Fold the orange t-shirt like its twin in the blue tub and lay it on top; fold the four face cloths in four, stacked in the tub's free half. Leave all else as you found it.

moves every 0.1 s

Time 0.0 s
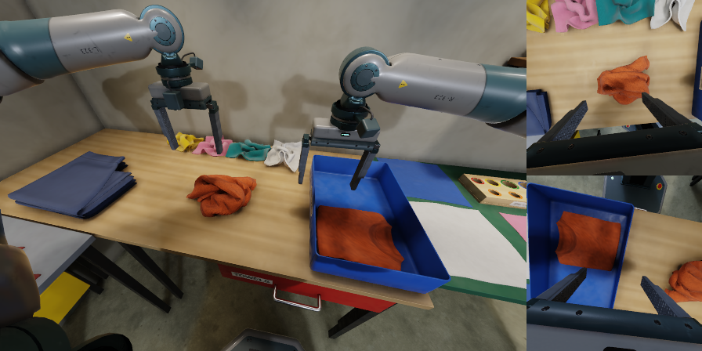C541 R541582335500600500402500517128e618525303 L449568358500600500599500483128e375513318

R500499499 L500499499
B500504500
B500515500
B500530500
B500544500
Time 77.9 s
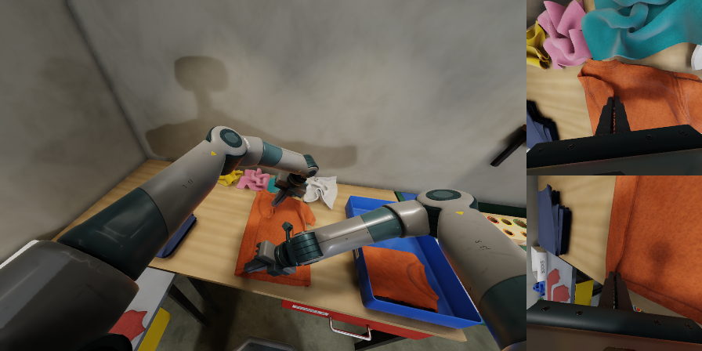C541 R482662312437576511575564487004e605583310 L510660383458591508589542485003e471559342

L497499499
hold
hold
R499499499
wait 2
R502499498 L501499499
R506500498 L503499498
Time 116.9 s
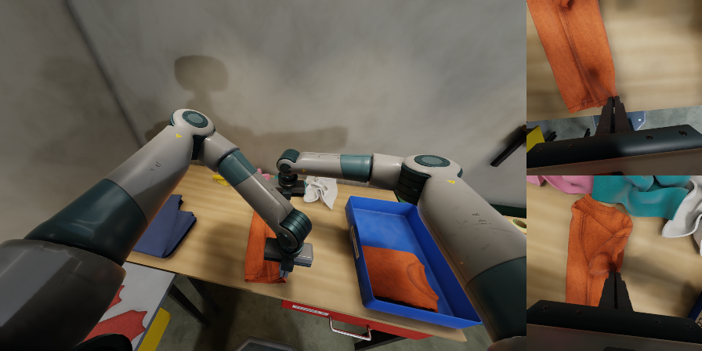C541 R519652364500600500600500492003e590566321 L514656306500600500599500483004e452550347

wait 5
R499499500
hold
hold
hold
R495501502500500498500 L500502499
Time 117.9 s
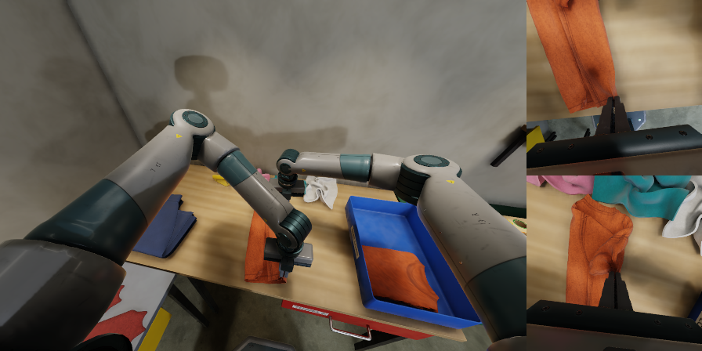C541 R519652365500600500600500492003e590566321 L514656306500600500599500483004e452550347

R488503506500500495500 L501505499
R478506511499500493500 L502509499
R471507515499500492500 L503511499
R469508516499500491500 L504511499
R471507514500500491511 L504510498500500500511
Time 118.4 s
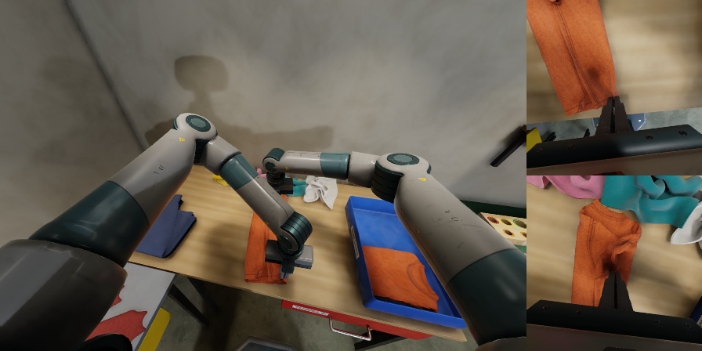C541 R511655369508600497599492492003e575567325 L515660306500600500599500483004e453553347

R478505510500500493500 L504506498
R484502506500500495522 L503502498500500500515
R490501504500500496500 L502498499
R493499502 L502495499
R494493501 L501489499
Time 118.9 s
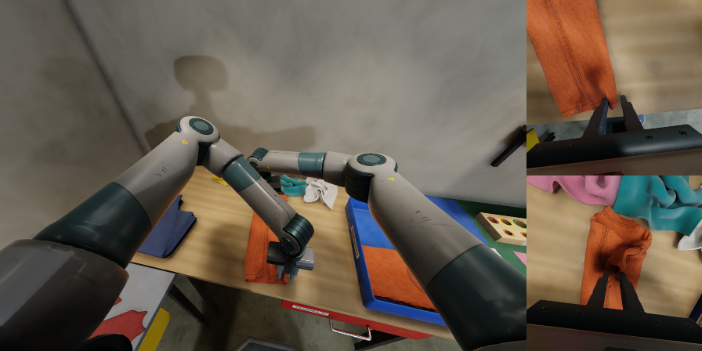C541 R504656372516599497598484492027e560568326 L516661305500600500599500483030e454554347

R495485500501500499503 L500483499
R496475500 L500477499
R498470499 L499473499
R503470498500498501500 L495472501500499500500
R511473496500495503504 L490472504500497500503e485475500
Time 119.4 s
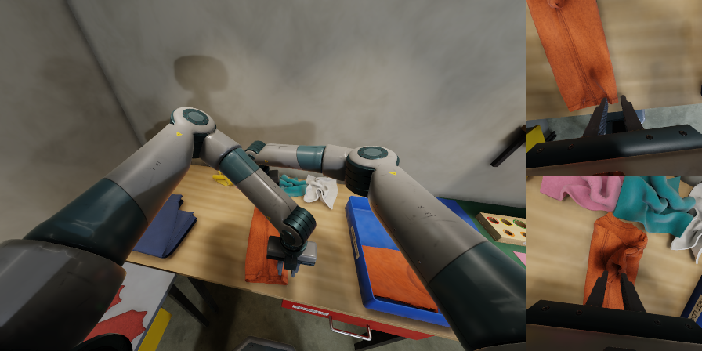C541 R503648373516599498598483492030e560563327 L516653306500600500599500483030e453548347

R522477493500493505500 L481473508500496500500e475475500
R534478490500492505500 L474473512500495500504
R545480486500492505500 L466473516500495500500
R552480484500492505503 L461474519500495500500
R556481483500493505500 L457475521500495500500
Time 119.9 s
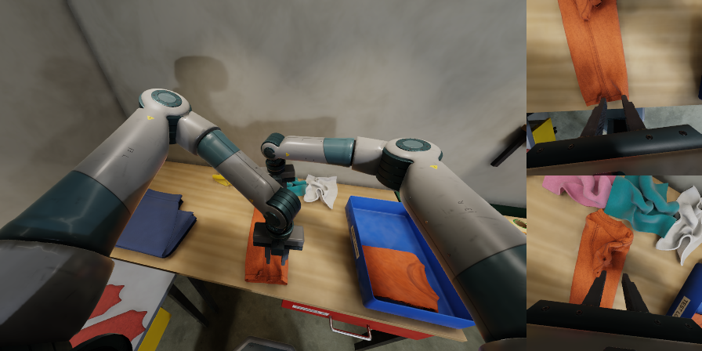C541 R516639369510599500599490502037e580557324 L505642311500600500599500489035e438538347

R556483483499492505500 L457477521500495500503
R553486484499492505500 L459479520500494501500e448482490
R548488485499492505503 L464482517500494501500e454484490
R538490488499493505500 L471486513500495501500
R527493491500493505500 L479490509500495501500
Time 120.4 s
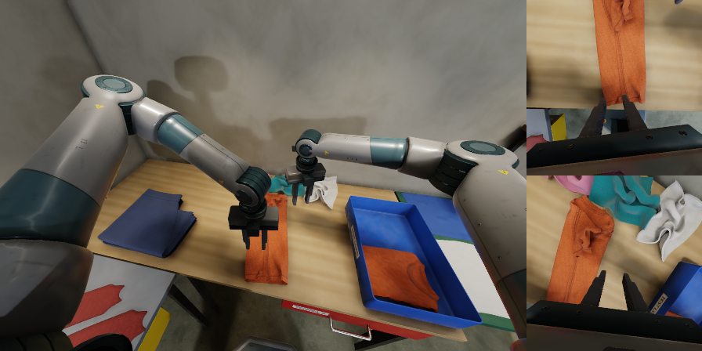C541 R536634363503600500599497513040e604554316 L490634319500600500600500497038e417531344

R515496494500495504500 L487495505
hold
L498499501500499500500
R501499499
hold
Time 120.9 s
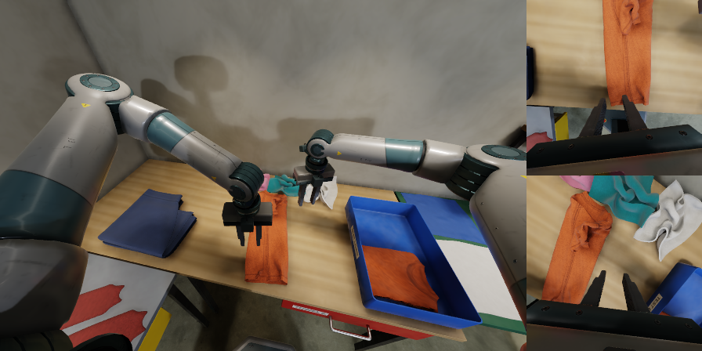C541 R540633362499600500598501517040e609555313 L487633321500600500600500500038e413530343

hold
R495501501500503500500 L499500499500501500500
R489504503500507500500 L498502499500502500500
R479509506500510500500 L497505499500503500500
R470513509500511500500 L495507500500503500500
